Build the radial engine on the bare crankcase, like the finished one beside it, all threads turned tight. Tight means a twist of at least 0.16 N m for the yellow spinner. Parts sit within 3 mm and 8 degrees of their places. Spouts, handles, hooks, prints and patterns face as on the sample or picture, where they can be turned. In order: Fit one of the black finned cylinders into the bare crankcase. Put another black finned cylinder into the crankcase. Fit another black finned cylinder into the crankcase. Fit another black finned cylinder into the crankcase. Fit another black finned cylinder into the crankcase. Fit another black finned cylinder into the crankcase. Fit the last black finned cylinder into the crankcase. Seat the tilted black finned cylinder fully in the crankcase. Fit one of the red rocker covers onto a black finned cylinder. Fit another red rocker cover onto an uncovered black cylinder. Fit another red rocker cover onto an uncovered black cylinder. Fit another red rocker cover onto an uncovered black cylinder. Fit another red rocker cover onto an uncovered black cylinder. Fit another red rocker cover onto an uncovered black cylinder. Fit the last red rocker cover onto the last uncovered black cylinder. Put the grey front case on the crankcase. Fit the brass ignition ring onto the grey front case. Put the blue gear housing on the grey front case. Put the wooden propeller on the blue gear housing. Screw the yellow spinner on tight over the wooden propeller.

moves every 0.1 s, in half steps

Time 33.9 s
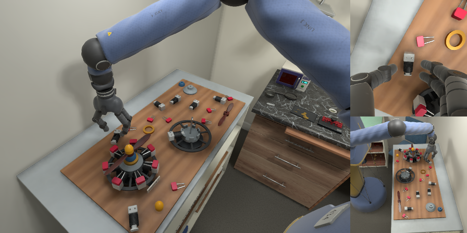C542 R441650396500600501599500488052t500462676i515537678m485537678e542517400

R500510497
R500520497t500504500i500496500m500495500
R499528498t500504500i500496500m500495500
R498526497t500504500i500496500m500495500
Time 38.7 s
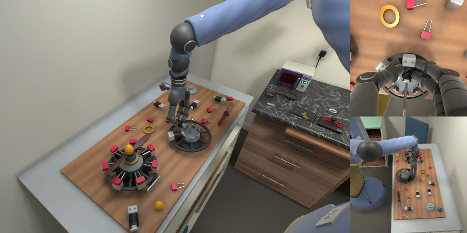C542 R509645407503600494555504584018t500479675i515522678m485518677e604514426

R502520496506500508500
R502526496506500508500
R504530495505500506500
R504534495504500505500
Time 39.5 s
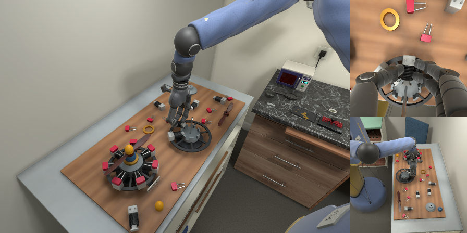C542 R508647407498600498554503584019t500479675i515522678m485519675e607516428

hold
hold
hold
R506528495497500492500t500513496i500489497m500488497
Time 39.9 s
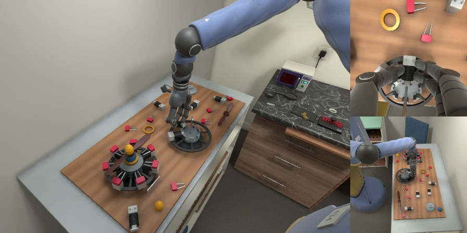C542 R508648407497600498555504584019t500480674i515522677m485521676e607517428

R505522496494500489500t500500501i500499500m500499500
R505518496494500489500t500499500i500501500m500501500
R506514495497500492500t500497500i500502500m500502500
R505496496499500496500t500499499i500503500m500503500
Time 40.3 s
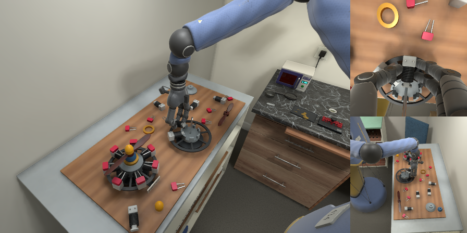C542 R508649407503600493555504584025t500475675i515524678m485523677e603517427

R502476499t500493500i500509500m500508500e498484494
R484462512503502500500t500486501i500514500m500512501
R465458533503506500500i500511500m500511501
R445476556503510500500t500493501i500505500
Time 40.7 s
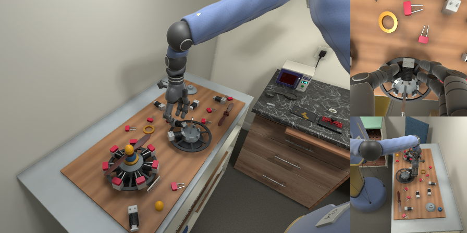C542 R505643411504600494557503582048t500464676i515536678m485533677e601513426

R431498574504512502500t500498501
R432512586504514502500e448522498
R443514593505514504500e453522498
R457514597506514505500e470542511
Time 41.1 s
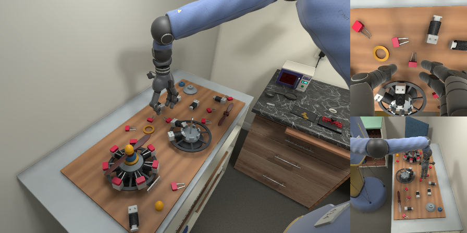C542 R491645430502600495564502576052t500462676i515537678m485536678e591517425

R468512599506514505500e479558519
R480516592507514502500e480550513
R485514578507510502500
R490512549504506502500
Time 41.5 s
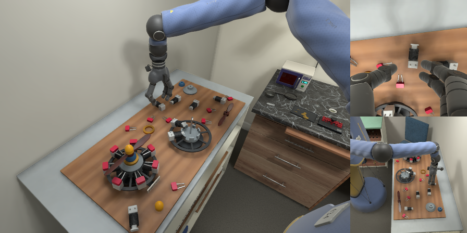C542 R486648450500600498571501570052t500462676i515537678m485536678e586525427

R494512522
R499508506
R500500500503500500500
hold
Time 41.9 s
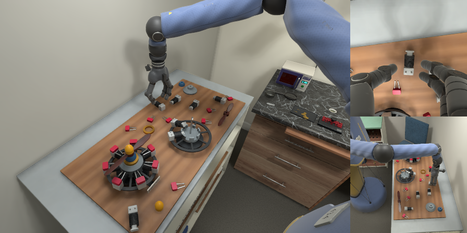C542 R485650453500600499572501569052t500462676i515537678m485536678e585527427

R500498497
Rt500504500i500496500m500496500
R500504497t500505500i500495500
R499510496m500496500
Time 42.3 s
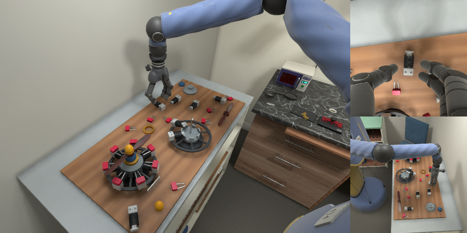C542 R485651453500600499572501569049t500464676i515535678m485535678e585527427

R500518497t500505500i500495500m500496500
R500524497t500505500i500496500m500496500
R500526497t500505500i500496500m500496500
R500522497t500505500i500496500m500496500
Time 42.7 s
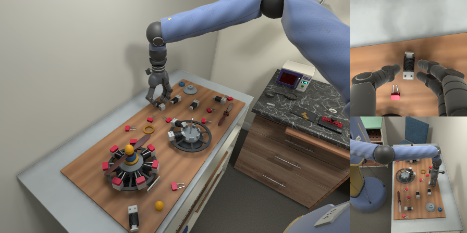C542 R485655453500600499572501569037t500470676i515530678m485530678e585530428

R500512497t500505500i500496500m500496500
R500504497t500505500i500496500m500496500
R502500496t500505500i500496500m500496500
Rt500505500i500496500m500496500
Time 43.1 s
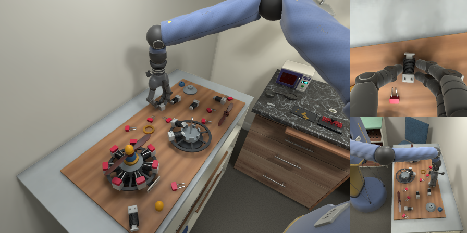C542 R485659453500600499572501569026t500476676i515525678m485525678e585532429

Rt500505500i500496500m500496500
Rt500499500i500496500m500501500
Rt500506498i500496499m500496499
Rt500517493i500488496m500487496
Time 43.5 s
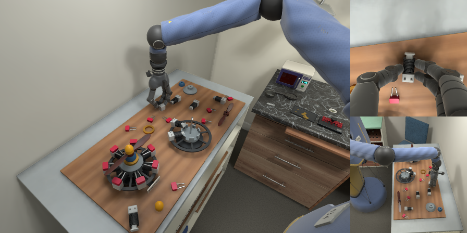C542 R485659453500600499572501569024t500477677i515523678m485524678e585532429

R500490497t500528487i500481492m500479492
R498480494t500529486i500479491m500478491
R495466474500504500500i500478491m500477491
R493458449500510500500
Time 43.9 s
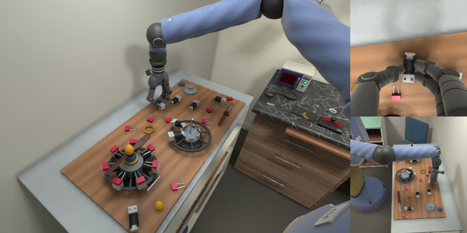C542 R485655451500600499573501569020t500480676i515522677m485523677e585530428

R488458426502522499500
R484464408500532500500
R484470401500538500500e491492495
R487472401500538500500
